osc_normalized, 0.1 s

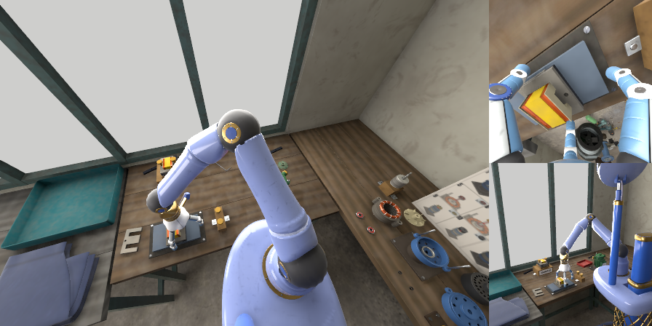R 251 371 45, -2 0 -100, -78 -62 1, 131, tips 0 -75 147, 59 34 147, -68 39 146. Base. Camera 15 143 756, 61 -7 -79, -11 -99 0

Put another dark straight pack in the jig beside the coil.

[0.000, 0.000, 0.000, 0.000, 0.000, 0.000, -0.82, 0.000, 0.007, -0.001, 0.000, 0.000, 0.000, 0.013, -0.004, 0.000, 0.000, 0.000, 0.000]
